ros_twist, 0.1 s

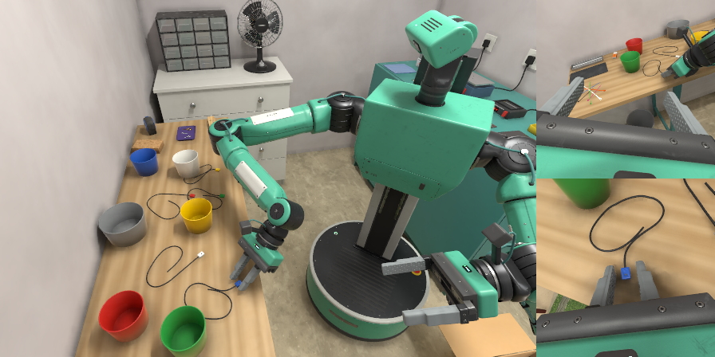R 681 -232 16, 67 -22 -71, -31 -95 1, 29. L 641 92 233, 53 -80 -27, -83 -42 -38, 110. Camera 974 48 693, -64 -42 -65, -55 83 0

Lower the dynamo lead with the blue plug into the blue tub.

right_twist: {linear: {x: 0.000, y: 0.000, z: 0.000}, angular: {x: 0.00, y: 0.00, z: 0.00}}
right_gripper: {position: 0.029}
left_twist: {linear: {x: 0.000, y: 0.000, z: 0.000}, angular: {x: 0.00, y: 0.00, z: 0.00}}
left_gripper: {position: 0.110}
